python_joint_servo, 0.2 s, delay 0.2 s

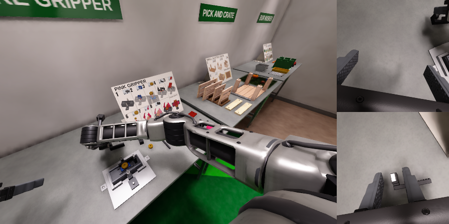R joints 67 -7 -87 58 -147 71 75, 574 84 64, 59 -1 -81, -2 -100 0, 32. L joints -2 57 6 132 -122 79 14, 409 296 175, 55 -20 -81, -34 -94 0, 110. Torso joints 440. Base. Camera 118 -37 526, 71 -34 -61, -43 -90 0
right.servo_j([1.165, -0.123, -1.524, 1.011, -2.574, 1.232, 1.313])
right.gripper.move(0.032)
left.servo_j([-0.029, 1.002, 0.110, 2.303, -2.126, 1.381, 0.236])
left.gripper.move(0.110)
torso.move(0.440)
base.move(0.000, 0.000, 0.000)

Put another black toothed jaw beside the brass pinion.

right.servo_j([1.170, -0.152, -1.631, 0.925, -2.525, 1.135, 1.355])
left.servo_j([-0.027, 1.002, 0.111, 2.304, -2.124, 1.383, 0.237])
